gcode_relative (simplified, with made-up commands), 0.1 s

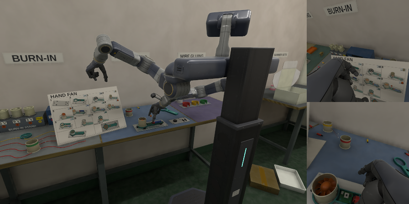R 406 202 61, 5 38 -93, 99 -12 1, 59, tips 16 -4 124, 15 96 127, 7 43 74, -10 40 66, -21 39 59. L 394 524 357, 27 -26 -93, -70 -71 -1, 37, tips 15 -11 124, 15 -82 126, 7 -44 74, -10 -40 66, -21 -39 60. Base. Camera -554 615 533, 86 -39 -32, -40 -91 1

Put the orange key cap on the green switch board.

T1 G91 G1 X18.4 Y-7.9 Z1.2 A0.3 B-0.2 C-1.1 S46.1
T1 M100 (thumb) 0.1 4.9 -0.3
T2 G91 G1 X0.0 Y0.0 Z0.0 A0.0 B0.0 C0.0 S37.1
